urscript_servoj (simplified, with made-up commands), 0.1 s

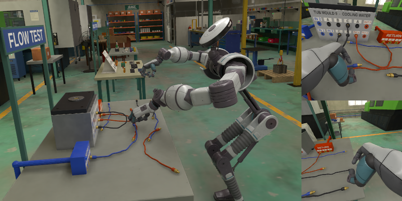R joints 142 100 -97 132 -105 55 -106, 600 -405 200, 23 50 -84, 91 -42 0, 10, tips 24 37 133, 26 80 135, 9 54 93. L joints 126 66 -106 125 -140 45 -71, 713 175 37, 14 -54 -83, -96 -27 1, 11, tips 24 -36 133, 26 -81 135, 9 -54 93. Torso joints 311. Base. Camera 756 1872 667, -7 -96 -28, -99 9 -5
right: servoj([2.4730, 1.7371, -1.6881, 2.3017, -1.8264, 0.9599, -1.8584])
right: rq_move(234)
right: set_thumb([0.024, 0.037, 0.133])
right: set_index([0.026, 0.080, 0.135])
right: set_middle([0.009, 0.054, 0.093])
left: servoj([2.2006, 1.1513, -1.8563, 2.1864, -2.4447, 0.7860, -1.2335])
left: rq_move(231)
left: set_thumb([0.024, -0.036, 0.133])
left: set_index([0.026, -0.081, 0.135])
left: set_middle([0.009, -0.054, 0.093])
set_torso([0.311])
set_base([0.000, 0.000, 0.0000])

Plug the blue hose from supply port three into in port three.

right: servoj([2.4717, 1.7368, -1.6898, 2.3015, -1.8282, 0.9580, -1.8578])
right: rq_move(233)
right: set_index([0.026, 0.079, 0.135])
right: set_middle([0.009, 0.055, 0.094])
left: servoj([2.1864, 1.1412, -1.8782, 2.1191, -2.4085, 0.6754, -1.3318])
left: rq_move(232)
left: set_index([0.026, -0.082, 0.135])
set_base([0.000, 0.000, -0.0002])
